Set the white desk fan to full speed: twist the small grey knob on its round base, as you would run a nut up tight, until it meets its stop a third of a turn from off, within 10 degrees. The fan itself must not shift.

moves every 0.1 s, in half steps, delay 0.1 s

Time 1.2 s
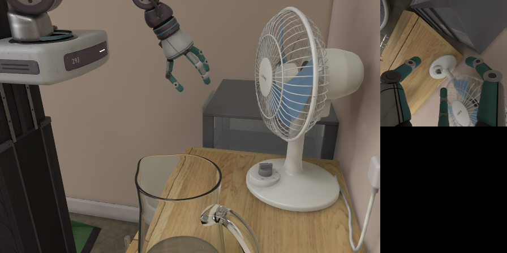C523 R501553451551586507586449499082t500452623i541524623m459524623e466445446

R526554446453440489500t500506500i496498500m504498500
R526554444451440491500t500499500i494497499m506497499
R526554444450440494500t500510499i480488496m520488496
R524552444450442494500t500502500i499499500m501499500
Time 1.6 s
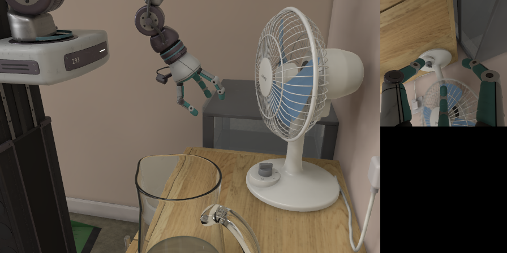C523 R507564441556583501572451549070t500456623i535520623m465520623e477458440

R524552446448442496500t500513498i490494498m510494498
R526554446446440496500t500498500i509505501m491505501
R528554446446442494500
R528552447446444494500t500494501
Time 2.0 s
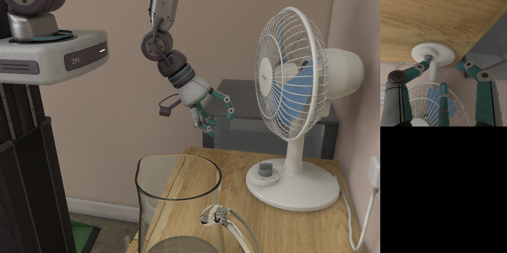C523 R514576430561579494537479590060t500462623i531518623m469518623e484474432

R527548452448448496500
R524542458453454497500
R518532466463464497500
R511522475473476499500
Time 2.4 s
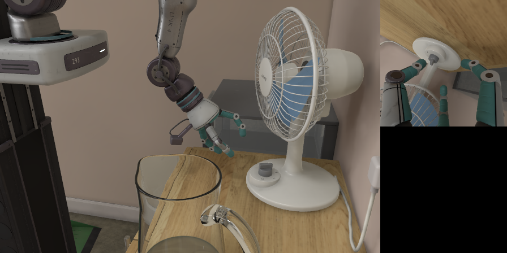C523 R519585422565575489508507599067t500459623i535520623m465520623e486483427

R505512485485486499500
hold
hold
hold
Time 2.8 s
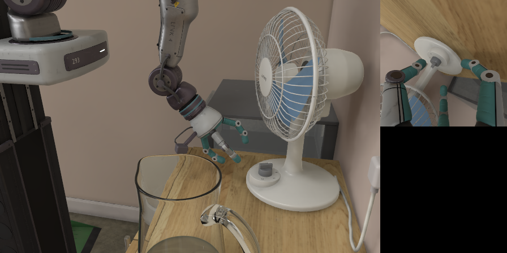C523 R520587420566574488500516599068t500459623i535520623m465520623e487488425

hold
R498498498500500500500
R495496497
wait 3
R505500495498496502500t500507500i494496500m506496500
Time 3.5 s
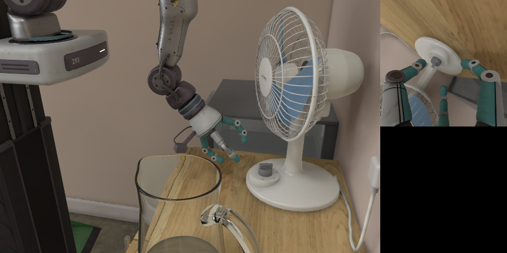C523 R520587420566574488500517599068t500459623i535520623m465520623e487487425

R513502493495492505500t500512500i490494500m510494500
R522506489490488510500t500512500i490494500m510494500
R530508486488484513500t500505500i496497500m504497500
R534508485488482513500t500505499i494497499m506497499
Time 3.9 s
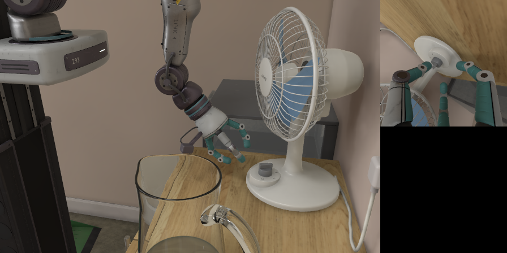C523 R523588418563577488493521597047t500470623i527515623m473515623e487487425

R536508487488484513500t500504500i497498500m503498500
R535508489490484510500i496498500m504498500
R533508489492486510500t500503500i497498500m503498500
R529510492495490507500t500507498i491495497m509495497
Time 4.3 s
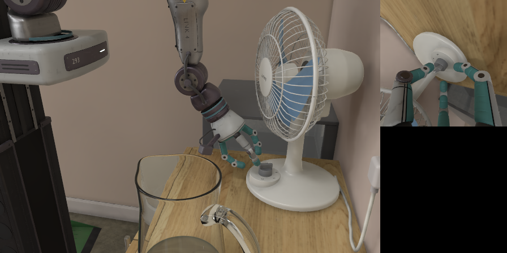C523 R531590416558581488480528594039t500474623i523513623m477513623e486487424

R525510493496494503500t500505500i497498500m503498500
R517506495498496500500i497499501m503499501
R509502496t500502501i499499502m501500502
Rt500504501i498499501m502499501
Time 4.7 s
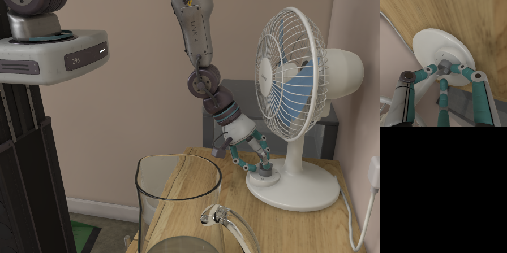C523 R536592415556582489475530592029t500480623i519511623m481511623e487490424

Rt500504500i496498500m504498500
R498500498t500505500i496497500m504497500
Rt500505500i496497500m504497500
Rt500505500i500500499m504498500
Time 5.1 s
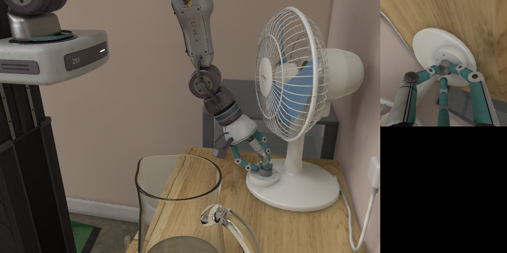C523 R536592415556582489475530592021t500484623i516509623m485509623e487490424

Rt500505500i501500500m504497500
Rt500505500m505497500
Rt500505500
Rt500503498i495497498m504498498
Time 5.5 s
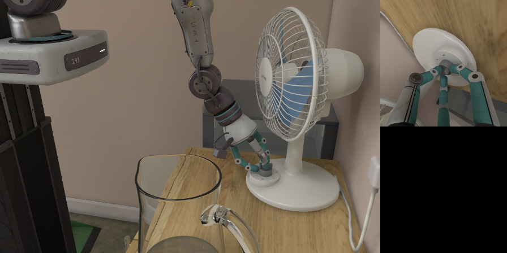C523 R536592415556582489475530592015t500489624i517510624m489507624e487491424

R498500498506508499500t500508495i488493494m510494493
R500502500514520497500t500509494i486492493m513493492
R500500500520530496500i488493494
R500500500524534495500t500510494i487492493m514492491
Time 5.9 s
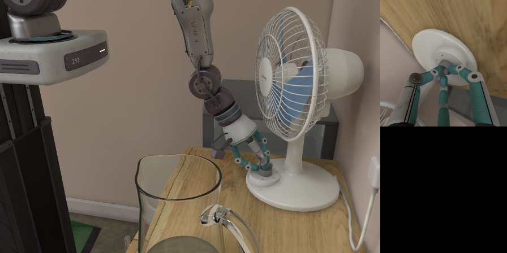C523 R536592416556582489484524596013t500490623i515508623m489506623e487491424

R502500498524534495500t500512493i486492492m516491490
R502500498524536495500t500514492i485491491m517490489
R503500495523536493500
R501502496523536493500
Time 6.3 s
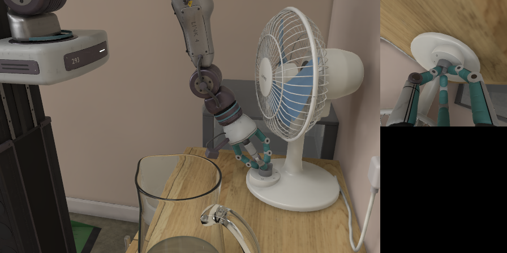C523 R536592416556582489507508599012t500489623i513508622m490506623e487491425

R501502496523536493500m516491489
R501502494524536495500
R501502494524536495500
R501502494524536495500
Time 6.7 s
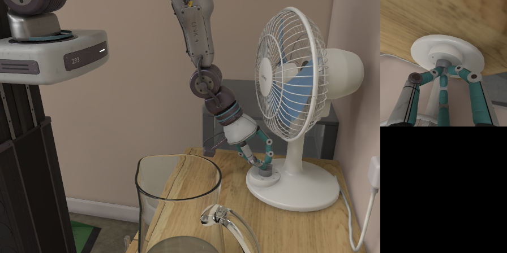C523 R537592416556582489531492595011t500491622i513508622m490506623e487491425

R501502494523536493500t500511494i485491491
R501504494523536493500
R499504494524536495500
R499504494524536495500
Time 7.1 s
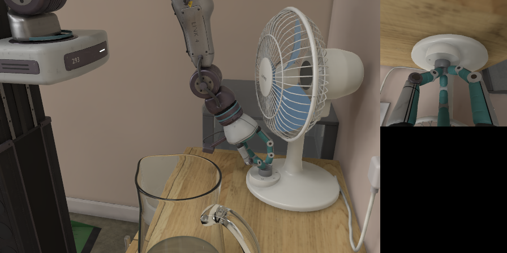C523 R537592416557582489551475582010t500492621i513508622m490506623e487491425

R499504496524536495500t500509496i484491490m516491489
R501504494524536495500t500507498i485492492m514493491
R501504494524536497500i485492491m515493490
R499504494524536497500t500503500i490495495m510496495
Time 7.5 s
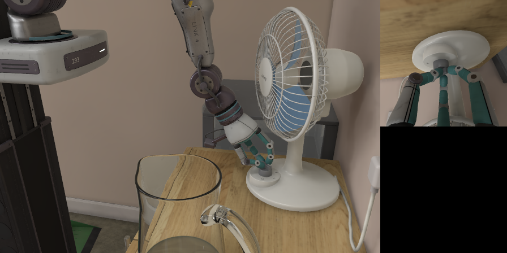C523 R537592417557582489568462563009t500492621i513508622m490506623e487491425

R501504494524536495500t500500501i492497496m507498496
R501504494526536495500i491496496m508497496
R501504494526536495500i490496495m509497495
R499504494524536495500t500501500i489496494m510497495
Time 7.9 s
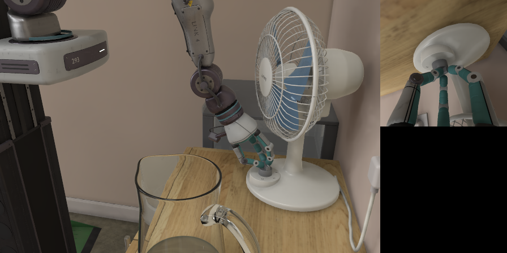C523 R537592416557582489578451538010t500493621i514508623m490506623e487491425

R499504494524536495500t500502499i487495493m511496494
R499504494526536497500t500500501i490497495m508499496
R499504494526536497500i491497495m508499496
R499504494524536495500i491497495m508499496
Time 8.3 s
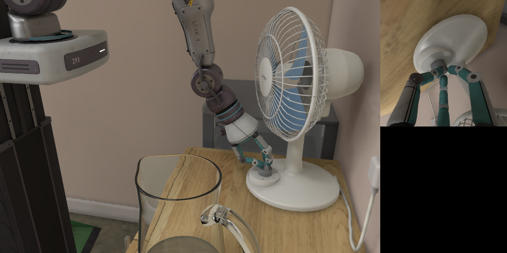C523 R537591417556582489583444509010t500492622i513508622m490506622e487491425

R499506494524534495500i491497496m508499496
R499506494524534497500t500504498i496498499m506497497
R499506496520528498500
R497506496512516498500
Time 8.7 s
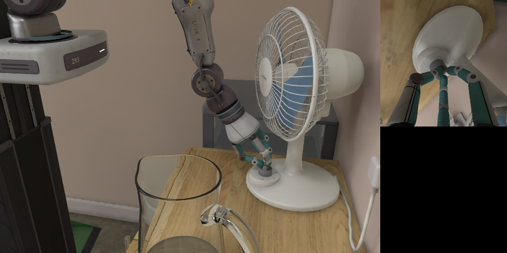C523 R538591416557582489580442481009t500491622i512507621m491505621e487491425

Rt500505497i494497497m507496497
Rt500506497i494496497m508495496
Rt500507496i493496496m509495495
R499500496500500500500i492495495m510494494
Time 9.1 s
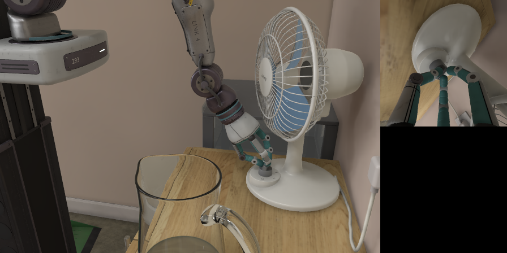C523 R538591416557581489578442477009t500491622i512507621m491505622e487490425

Rt500504497i494497497m507496496
R497500496500500502500t500495500i501501500m499501500
Rt500487501i508505502m491505501
Rt500486502i510506502m488507502
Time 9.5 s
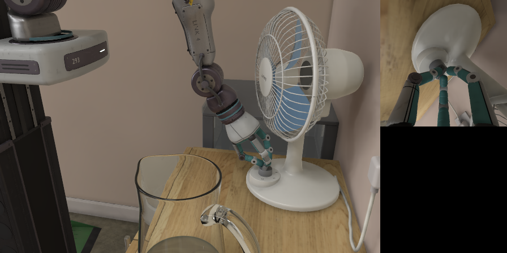C523 R538591416557582489578442477010t500489622i511507621m491505621e487490425

Rt500486502m487508502
Rt500486503m493504501
Rt500486503i502501500
Rt500485503m501500500
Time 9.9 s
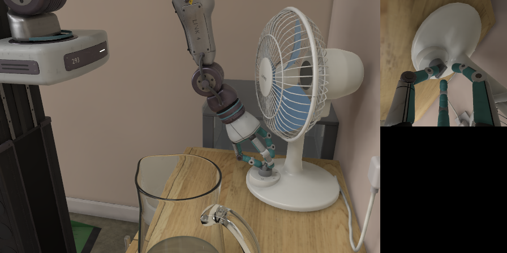C523 R538591416557582489578442477030t500483620i521512623m479512623e487490425

R486500501t500484504
R474492503500500498500t500480504i503502500m497502500
R456484507498500492500t500471501i513508500m487508500
R438474508498502488500t500487499i514508500m486508500
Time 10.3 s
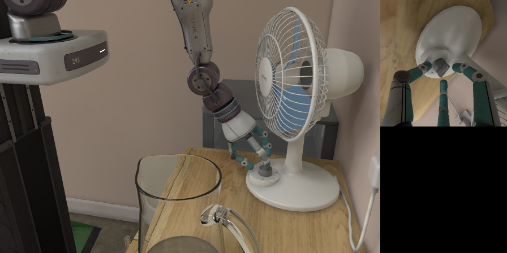C523 R534589417558580489577441477048t500463624i524514623m476514623e487487425

R424472509498502488500t500496499
R422476509498502488500
R436484508498500490500
R452490505498500492500
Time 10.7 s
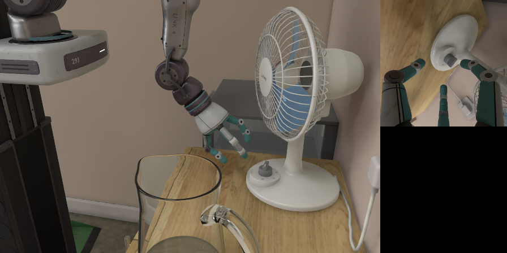C523 R521584419564576488572435477067t500458623i534520623m466520623e486484425

R474494501t500501500
hold
R498500498
hold
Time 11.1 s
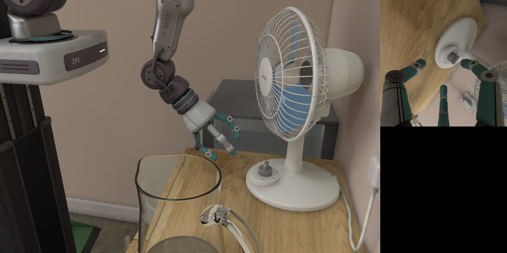C523 R516583419566574487571433477068t500459623i535520623m465520623e486484424

hold
hold
hold
hold
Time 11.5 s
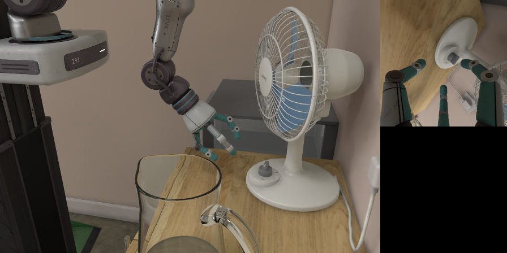C523 R516584419566574487571433477068t500459623i535520623m465520623e486485424

hold
hold
hold
hold
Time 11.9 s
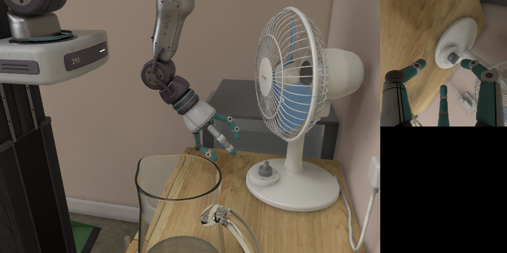C523 R516584419566574487571433477068t500459623i535520623m465520623e486485424

hold
hold
hold
hold
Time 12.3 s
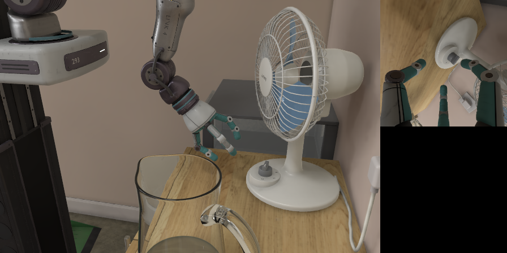C523 R516584419566574487571433477068t500459623i535520623m465520623e486485424

hold
hold
hold
hold
